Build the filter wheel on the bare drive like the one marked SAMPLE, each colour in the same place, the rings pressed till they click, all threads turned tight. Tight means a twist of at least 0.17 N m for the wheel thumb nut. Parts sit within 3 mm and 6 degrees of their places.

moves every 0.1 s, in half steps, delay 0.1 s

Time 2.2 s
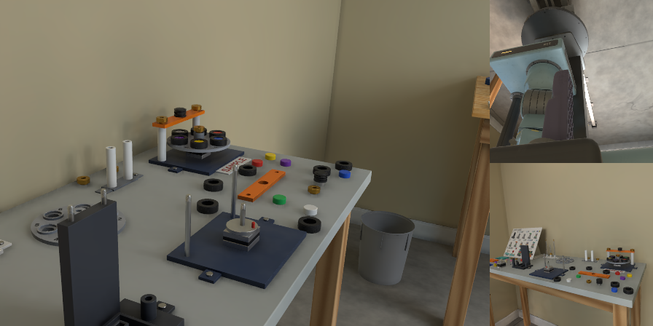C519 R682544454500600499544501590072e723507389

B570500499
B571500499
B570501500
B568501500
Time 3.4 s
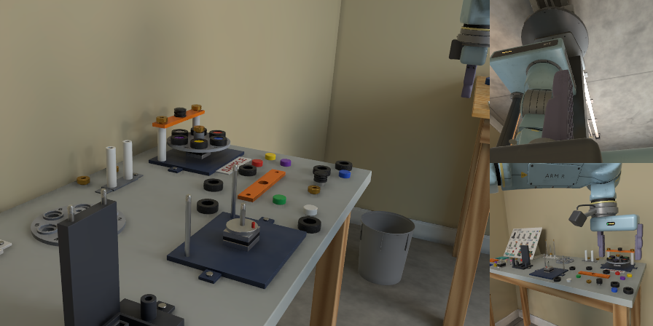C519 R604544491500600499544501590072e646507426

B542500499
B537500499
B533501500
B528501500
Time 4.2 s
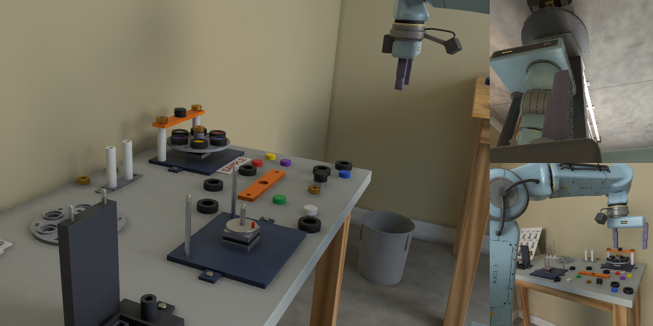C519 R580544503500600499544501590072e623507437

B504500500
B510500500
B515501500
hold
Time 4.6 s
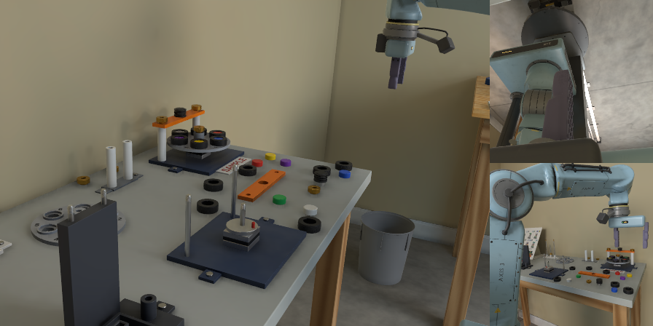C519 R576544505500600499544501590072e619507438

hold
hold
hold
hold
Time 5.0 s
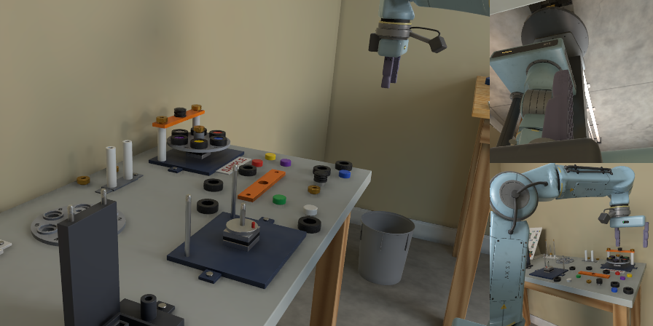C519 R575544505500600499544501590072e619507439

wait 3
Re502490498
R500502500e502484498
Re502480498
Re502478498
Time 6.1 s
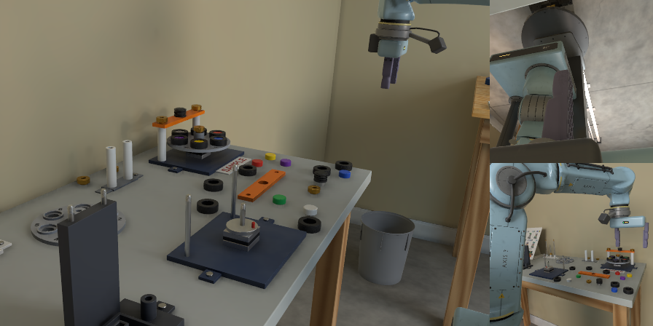C519 R575544505500600499544501590072e620497438

Re502466500
Re500462500
Re498460500
Re498460502
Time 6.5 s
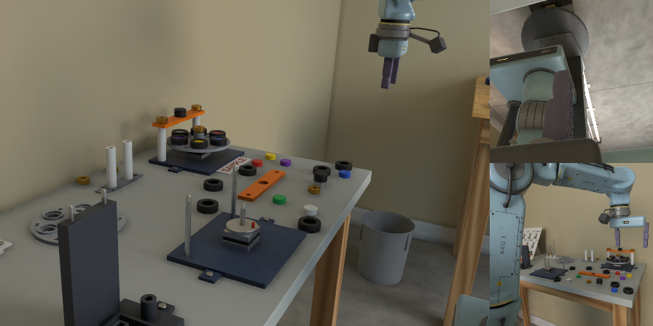C519 R575544505500600499544501590072e620489438

Re498460502
Re497460504
Re497460504
Re495462505
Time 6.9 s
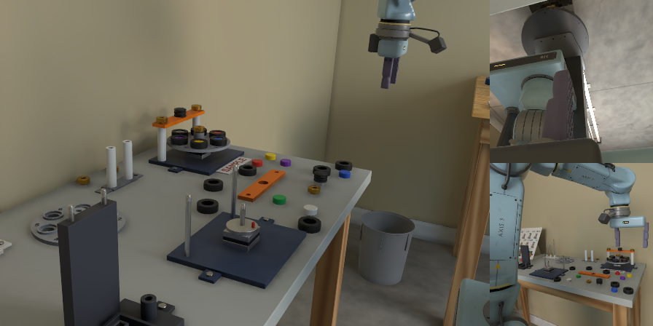C519 R575544505500600499544501590072e619480438

Re493462505
Re493462507
Re493462507
Re493462507
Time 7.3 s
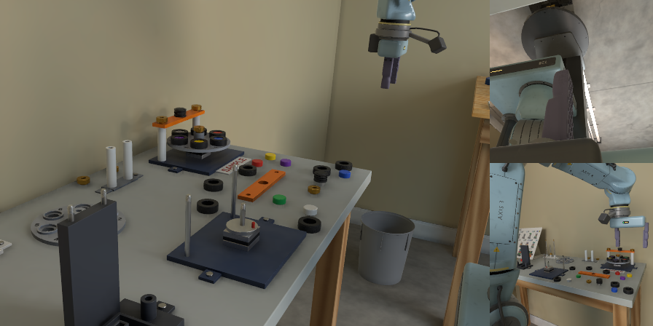C519 R575544505500600499544501590072e618472440

Re493462509
Re493462509
Re490464511
Re490464511
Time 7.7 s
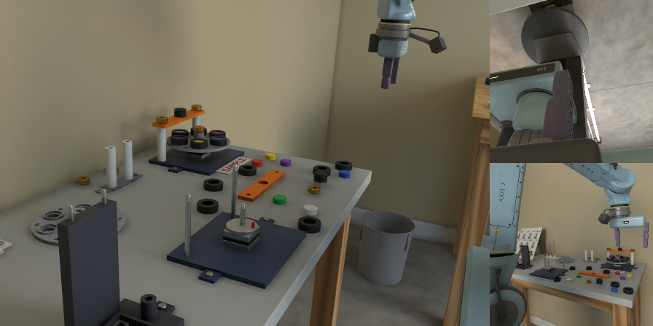C519 R575544505500600499544501590072e616464442

Re488464510
Re488468510
Re491472509
Re493478507
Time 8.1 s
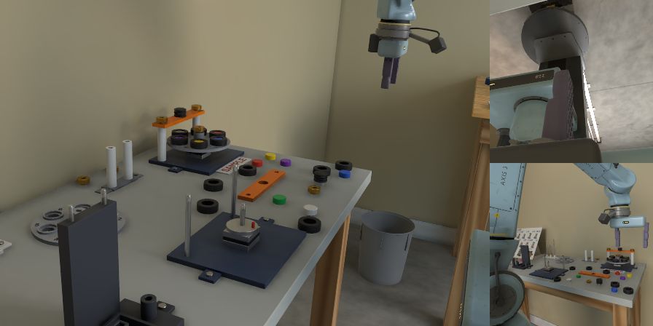C519 R575544505500600499544501590072e613456444

R500498500e495484505
Re497486506
hold
hold
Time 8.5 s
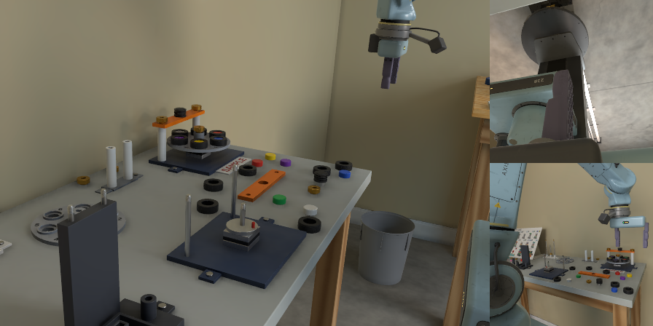C519 R575544505500600499544501590072e612453445

Re498496502
hold
hold
hold
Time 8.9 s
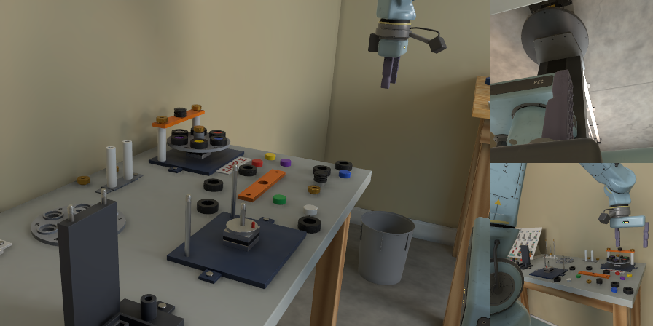C519 R575544505500600499544501590072e612453446

R500498500
R498498500500500500464
R481496491500508500500
R455492477498522498500
R425496463497538495500
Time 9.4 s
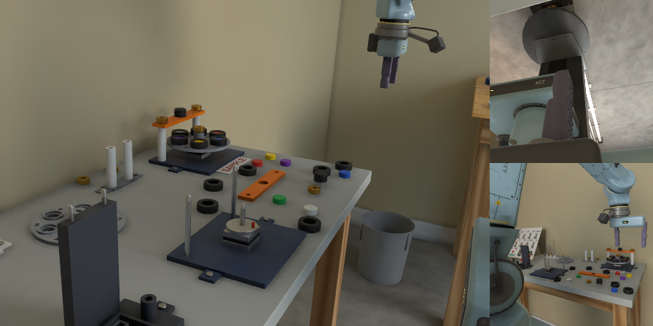C519 R572544504500600499549501587057e611453445

R404504454497550495500
R391508446497556495500
R389512443495556495500
R385516443492558497500
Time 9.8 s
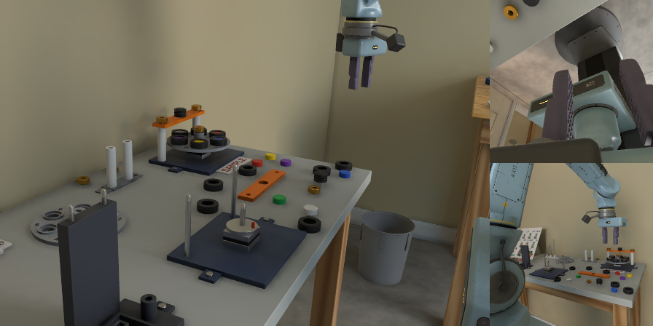C519 R548545491504600495581500559036e599456445

R385518443492558499500
R387518443492558499500
R389518445494558499500
R391520446494556501500
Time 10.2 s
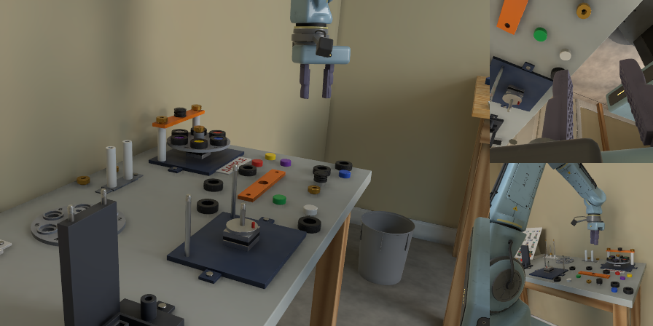C519 R526548480503599489597500524036e583462444

R387522443492558501500
R387524445492558501500
R388524447493556503500
R388524447493556505500
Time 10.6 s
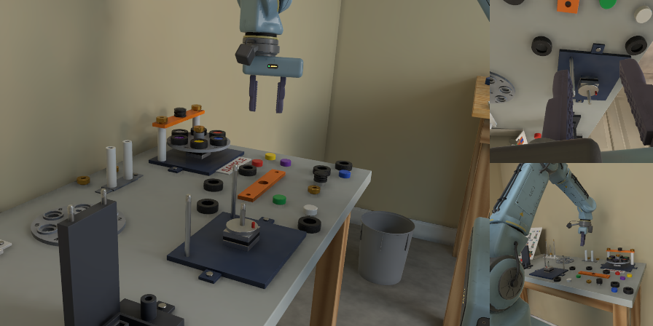C519 R498554465496599483597500475036e567472440

R386526447493556505500
R386530447493556505500
R388532449495556507500
R386534449495558507500
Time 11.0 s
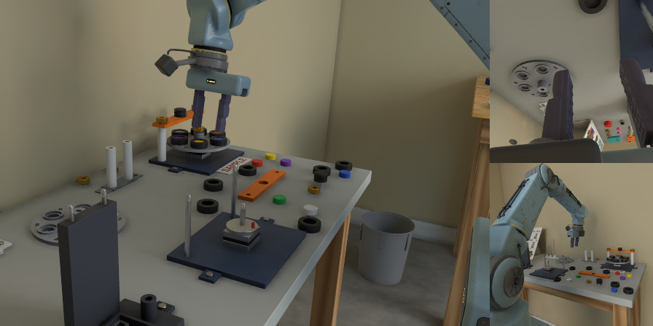C519 R477559454487598482581500441036e552485433

R390536450495556507500
R392540452497554508500
R393544456497552510500
R399552457497548510500
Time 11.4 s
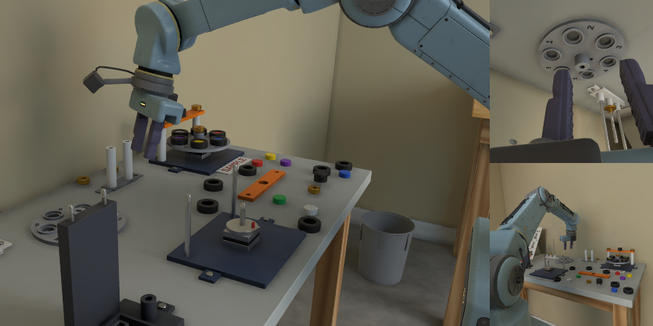C519 R453568442477596487550500413036e539504425

R412558465499544508500
R437556475499532506500
R462552486499518504500
R482534499501510504500
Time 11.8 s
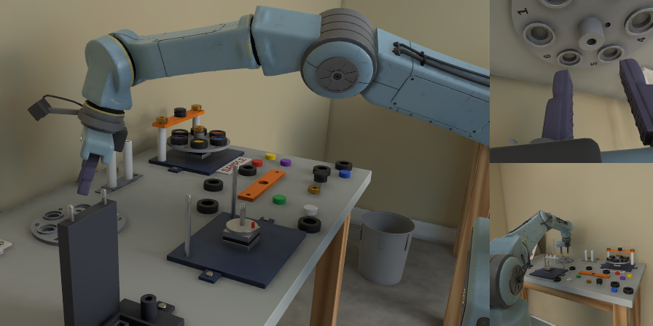C519 R436581434470595493522500403036e531525424

R493516503
hold
R500498502
hold
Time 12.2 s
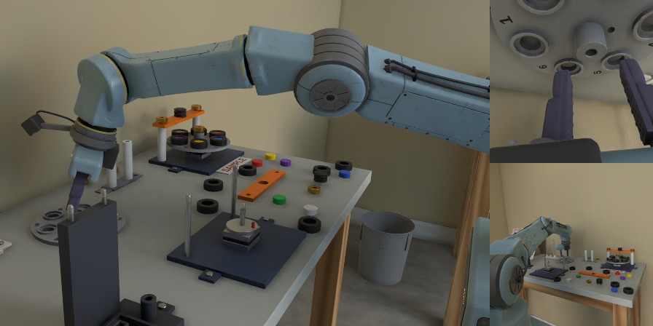C519 R435583434469595494520501402036e531526423

R504502499
R511508494
R511518492
R507526497498500500500
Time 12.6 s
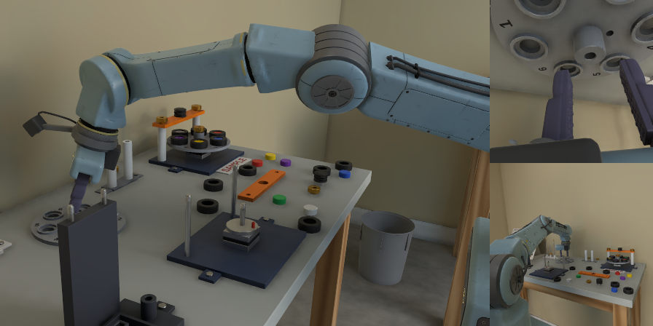C519 R437585433469595494520501402036e531524421

R502526502
R500520502500500498481
R498508498
R500500498
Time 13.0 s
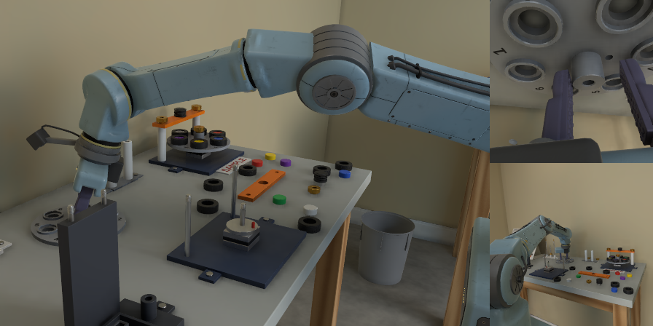C519 R437589433470595494520500402031e531526421

hold
hold
R500482500
R502462498500498500500
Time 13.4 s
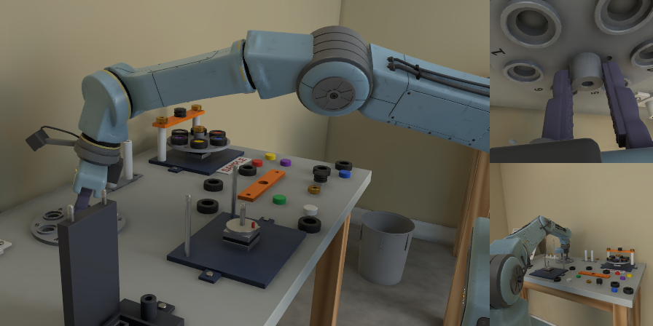C519 R437588433470595494520500402023e531525421

R509436495500492502490
R520418491500484500500
R541412484500468500500
R563418473500452500500
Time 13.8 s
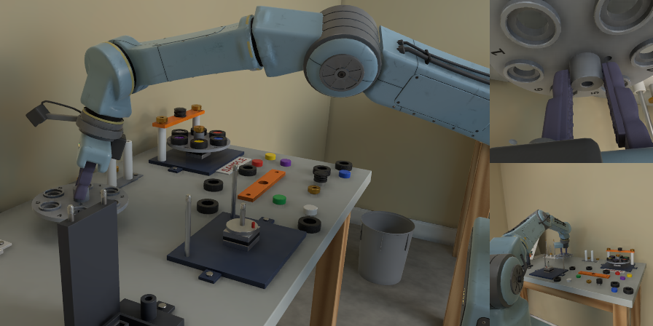C519 R442572431470595489534500406023e536511420

R582428464500438498500
R593446461500430498500
R595462461498426498500
R588476464500432498500
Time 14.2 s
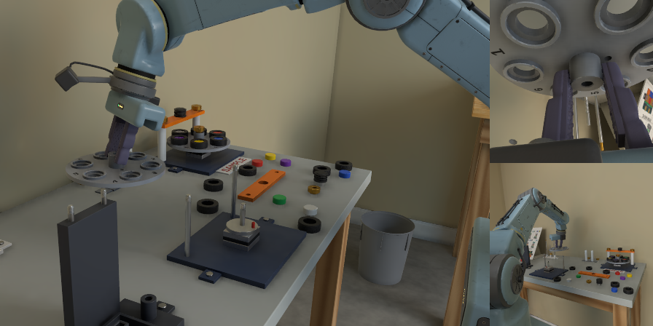C519 R459560424477595478571501430023e549489421

R567498471500448498500
R547510481500464498500
R524510491500480498500
R507502497
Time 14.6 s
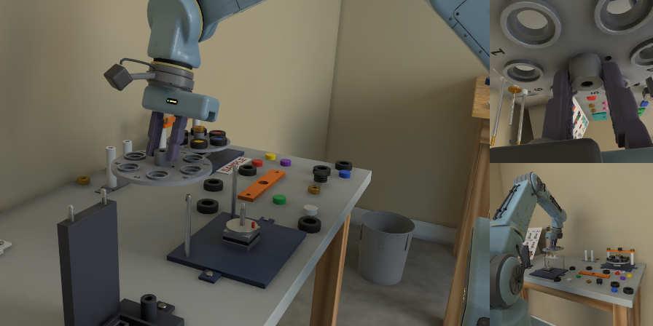C519 R472560419487595472591501459023e554483422

hold
hold
R516486498
R537472497
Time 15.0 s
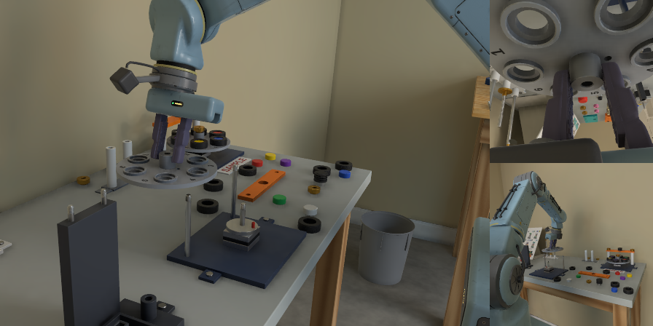C519 R473559419487595472591500460023e555481422

R565470495
R586482494
R596500496498500498500
R594518496
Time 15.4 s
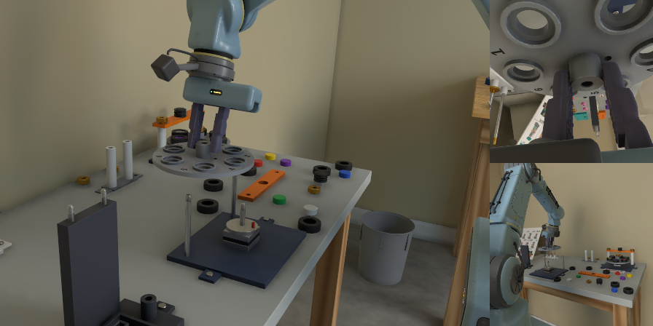C519 R491555418487595471591500459023e569469422

R567542496
R539558498
R514558500
R504546501
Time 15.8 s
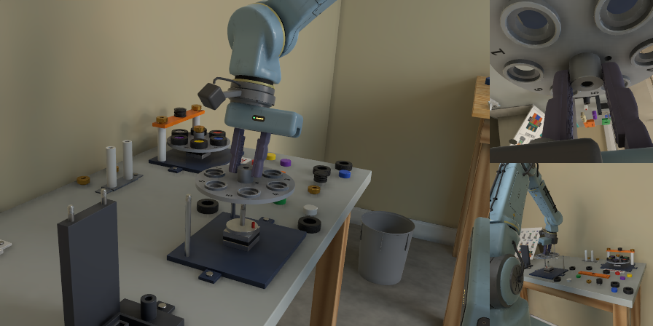C519 R501566417488595471591500460023e571468422

R502536500
R500526500
R500514500
hold
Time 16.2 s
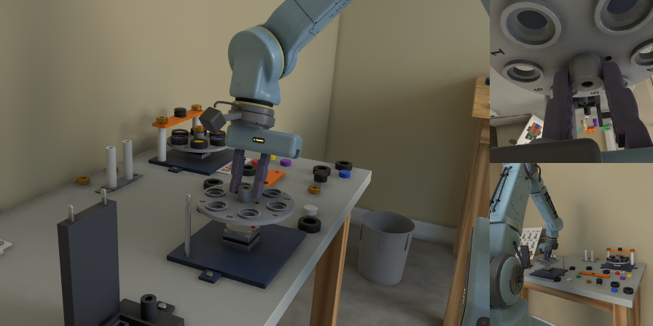C519 R501571417487595471591500459023e568470423

hold
R498502502
R497494504
hold
R498498500
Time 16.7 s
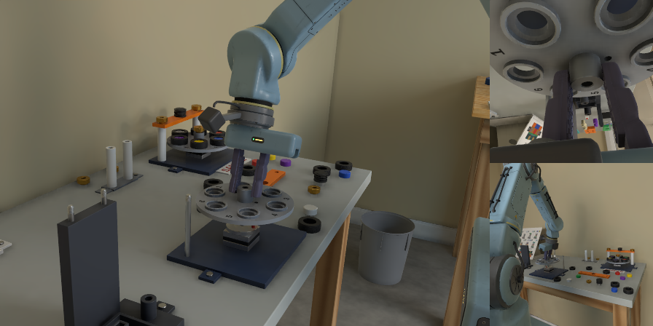C519 R501570418488595471591499459023e568470423

R498508500
R500512500
hold
R500502498500498500500
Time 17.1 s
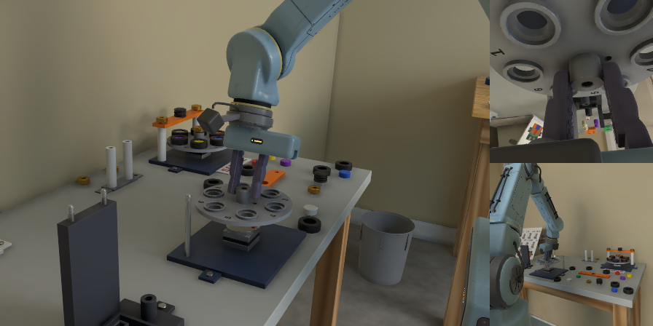C519 R500572418487595471591500459023e567470423

hold
hold
R502514500
R502528500
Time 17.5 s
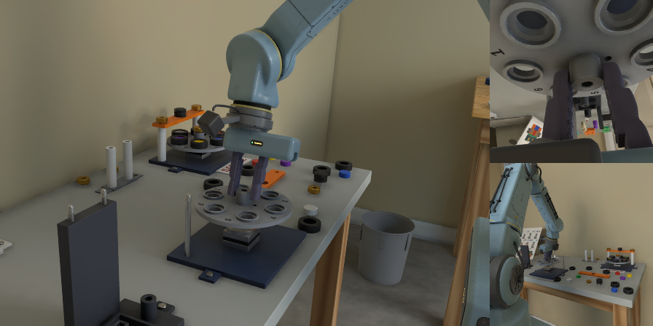C519 R500572418487595471592500460023e567471423

R500530498
R502524498
R502518498
R502514498
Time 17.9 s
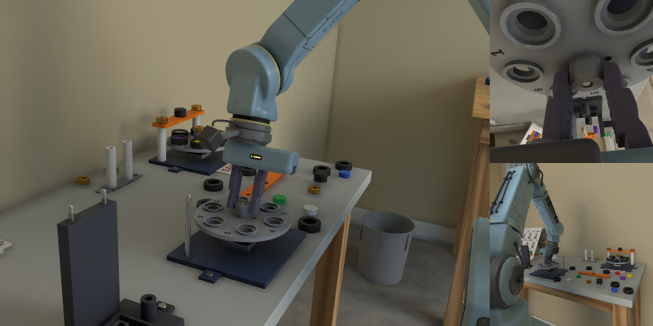C519 R500579418487595471592500460023e564473423

hold
R502502498
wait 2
R500502500500500500510
R498500500500500500506
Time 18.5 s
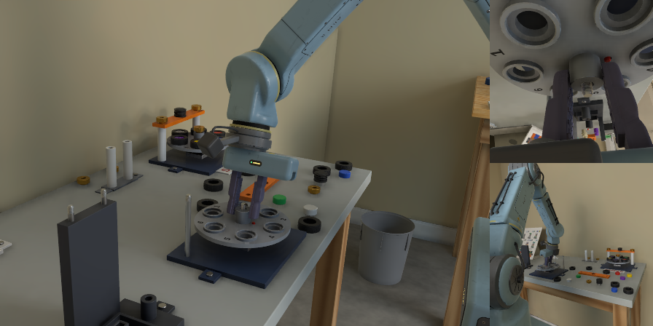C519 R500580418487595471592500460023e563474424

hold
R498494502
R497474504
R503456507500496500504
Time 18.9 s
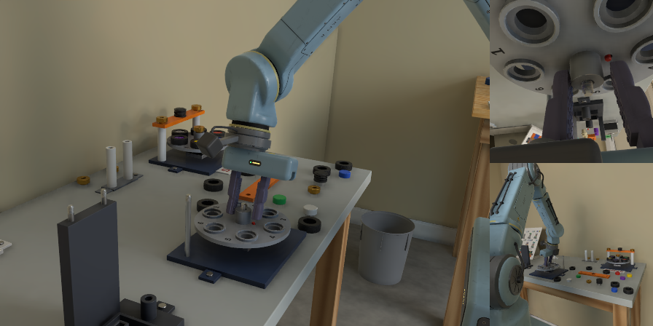C519 R500577418487595471592500460029e564473423

R526460532506472499500
R549476564511444496500
R566494586515426496500
R576506600518414499500
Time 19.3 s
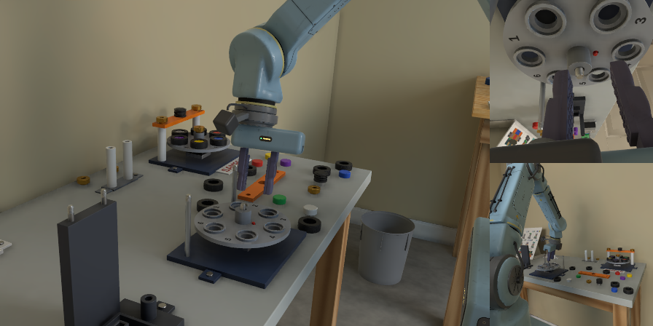C519 R509572431499597476600500496029e570469430

R576514602518412501500
R574520604518412503500
R574524602515414506500
R574528602515412508500
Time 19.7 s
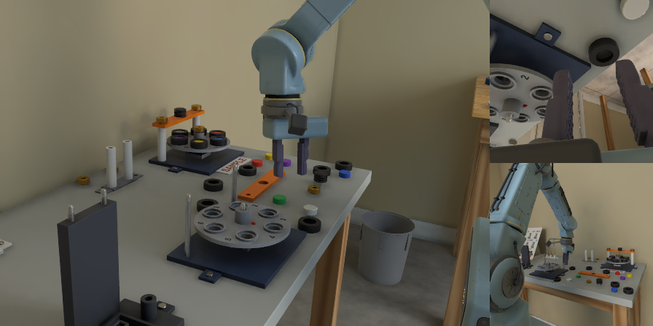C519 R523575451506599489585500552033e575466440

R565536592513420510500
R555542579509430509500
R540542556507450507500
R524538532503472505500
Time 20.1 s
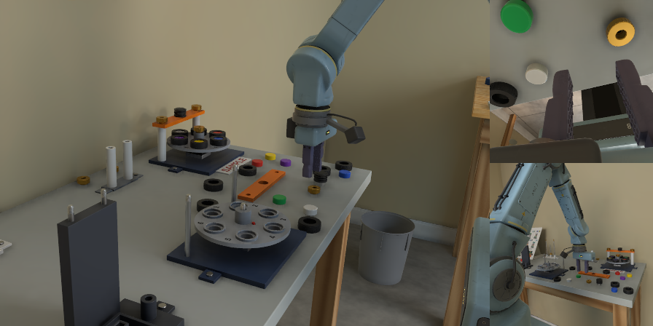C519 R536583470502600499543500590033e579467451

R510524514502488502500
hold
hold
R500500500500500500500
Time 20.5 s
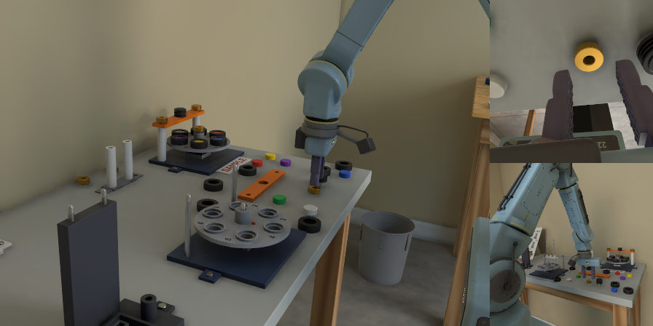C519 R538587473500600500536500593033e578468453

hold
R500502500
R497510504
R497518508
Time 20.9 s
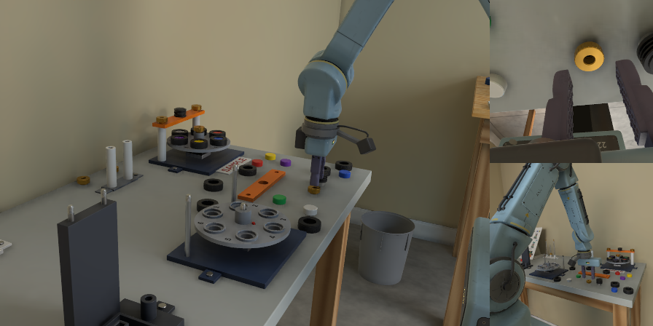C519 R538588473500600500535500594033e577468454

R497520506
R498518502
R500514500
R500510500500500500484
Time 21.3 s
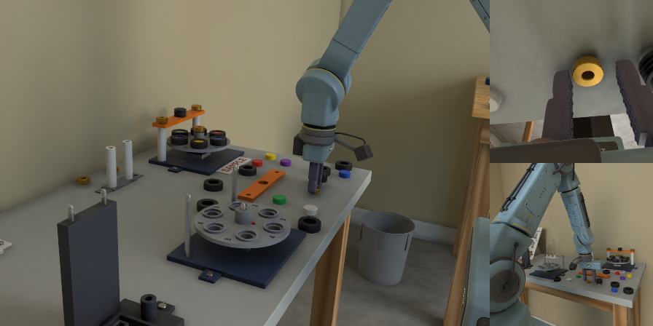C519 R538592474500600500535500594033e575471455

R502504500
R502502502
hold
R500500500500500500492
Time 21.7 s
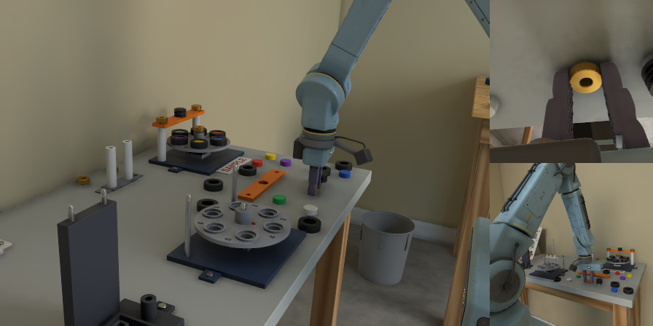C519 R538592474500600500535500594022e574471456

hold
hold
R500482500
R498462498500496500500
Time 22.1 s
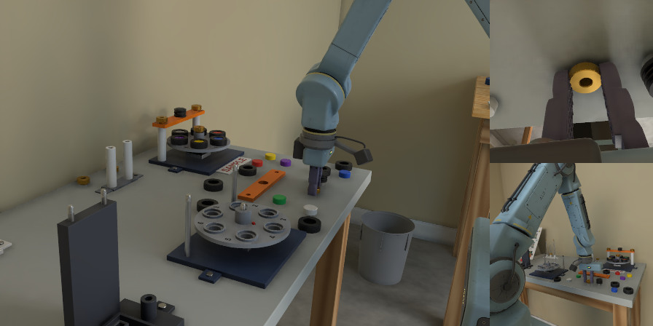C519 R538591474500600500535500594021e575470455

R490446484500476500500
R478440469500450500500
R470446453500428500500
R466460444500416500500
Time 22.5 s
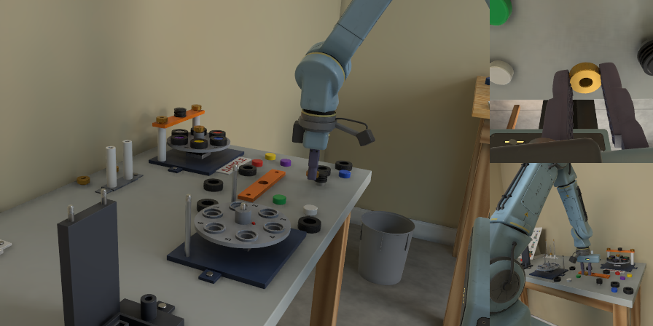C519 R535580469500600500510500600021e582465451

R462472442500412500500
R462478440500410500500
R462482440500410500500
R464484440500410500500
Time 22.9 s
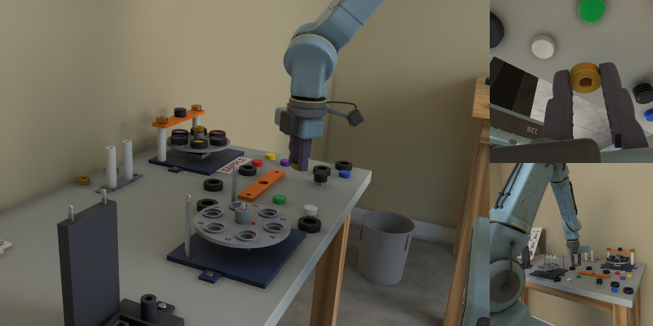C519 R527574456500600501445499583021e583464449

R464488442500410500500
R462490442500410500500
R462492442500412500500
R464494442500412500500
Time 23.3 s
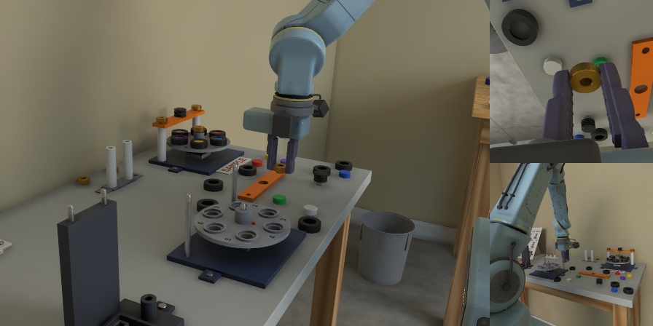C519 R518571441500600501402500520021e579466449

R464496440500410500500
R464496440500410500500
R462500440500410500500
R464504442500412500500
